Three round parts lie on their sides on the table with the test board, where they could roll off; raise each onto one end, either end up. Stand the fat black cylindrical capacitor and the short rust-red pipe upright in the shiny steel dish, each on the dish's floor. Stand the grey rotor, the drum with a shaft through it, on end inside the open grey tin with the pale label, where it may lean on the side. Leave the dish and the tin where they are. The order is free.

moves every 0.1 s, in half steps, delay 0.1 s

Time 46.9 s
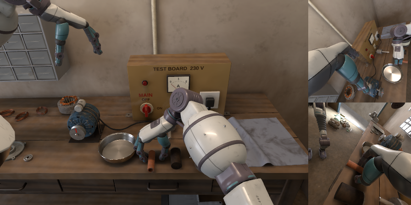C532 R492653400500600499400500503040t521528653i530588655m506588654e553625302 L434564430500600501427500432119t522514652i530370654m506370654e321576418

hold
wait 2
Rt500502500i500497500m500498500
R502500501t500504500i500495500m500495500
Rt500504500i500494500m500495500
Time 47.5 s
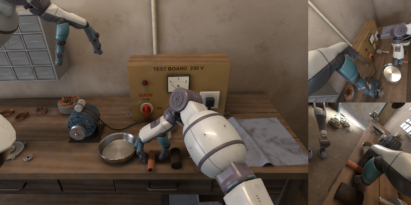C532 R492653400500600499400500503038t522529653i530587655m506587655e553625302 L434564430500600501427500432119t521514652i530370654m506370654e321576418

Rt500504500i500494500m500495500
Rt500503500i500494500m500495500
Rt500503501i500494500m500495500
Rt500503501i500499500m500495500
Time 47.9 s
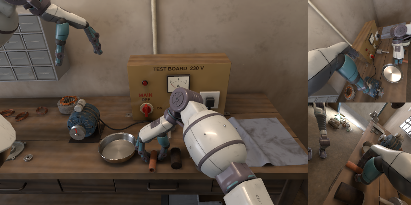C532 R492653400500600499400500503027t522533653i530580655m506580655e553625302 L434564430500600501427500432119t521514652i530370654m506370654e321576418

Rt500504500m500495500
Rt500502499i500498499m500499499
Rt501513496i500489497m500496498
Rt502523493i500483495m500493497
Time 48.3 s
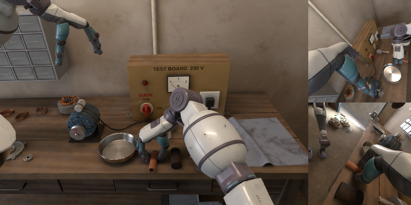C532 R492653400500600500400500503023t522535653i530579655m506577654e553625302 L434564430500600501427500432119t521514652i530370654m506370654e321576418

Rt502530490i500480493m500491496
Ri499482494
Rm501491497
Rm501491497
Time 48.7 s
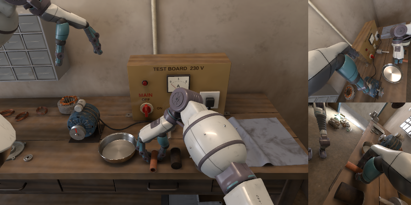C532 R492653400500600500400500503019t521537653i530576654m506576654e553625302 L434564430500600501427500432119t521514652i530370654m506370654e321576418

Rt504529490
hold
R500492500502500501500
R498468499506502500500
R497444497513502499500
R493426497520502499500
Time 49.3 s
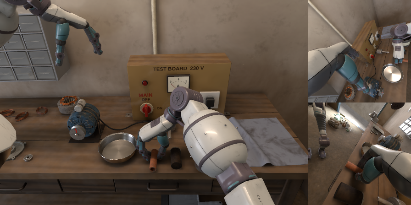C532 R492651401500600502400500503019t521537653i529576654m506576654e554624302 L434564430500600501427500432119t521514652i530370654m506370654e321576418

R484424498528504500500e521480478
R477442500532506499500
R475464499535506498500
R470478499535506498500
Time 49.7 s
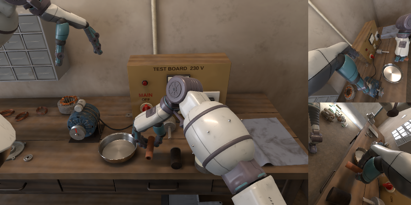C532 R489636401502598521400500506019t521537653i529576654m506576654e558621298 L434564430500600501427500432119t521514652i530370654m506370654e321576418

R470482501535506498500
R468484501536506496500
R468486501536506496500
R468486501536504496500
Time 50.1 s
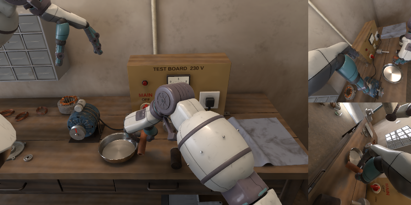C532 R483631402506589545401501511019t521537653i529576654m506576654e560625291 L434564430500600501427500432119t521514652i530370654m506370654e321576418

R468488501536504496500
R467488503536506496500
R465492502536506494500
R465494502534504494500
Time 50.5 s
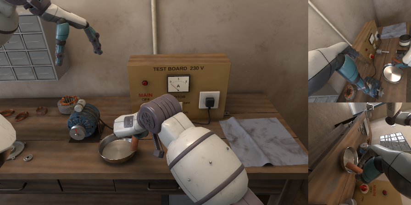C532 R476628404511574567401500516019t522537653i529576654m506576654e559632286 L434564430500600501427500432119t521514652i530370654m506370654e321576418

R464496504534504494500
R464496506534506494500
R464498504537506493500
R464500504535506492500
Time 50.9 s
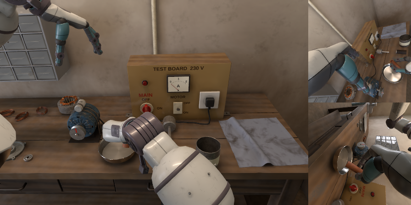C532 R469626405517554582402500520019t522537653i529576654m506576654e555642284 L434564430500600501427500432119t522514652i530370654m506370654e321576418

R462504505535506492500
R459504506535504492500
R461504507535504492500
R463506507536506490500
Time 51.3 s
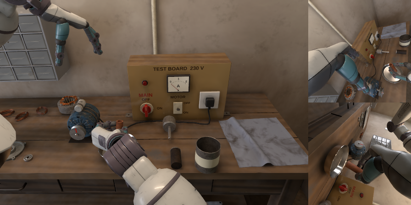C532 R461625407523530593403500524019t522537653i529576654m506576654e546656281 L434564430500600501427500432119t521514652i530370654m506370654e321576418

R464516506533506491500
R473536505526504493500
R482554502519504494500
R491556501512502496500
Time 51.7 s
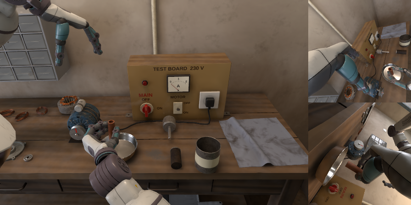C532 R454628409528506596404500528019t522537653i529576654m506576654e533672276 L434564430500600501427500432119t521514652i530370654m506370654e321576418

R496544499
R500526500503500499500
R500514500
hold
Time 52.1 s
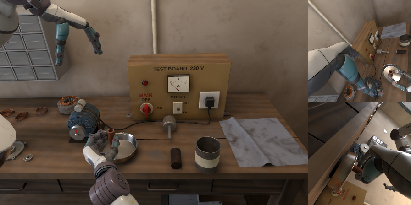C532 R453637409529500596404500529019t522537653i529576654m506576654e527679269 L434564430500600501427500432119t521514652i530370654m506370654e321576418

hold
hold
hold
R500504500
R497508501
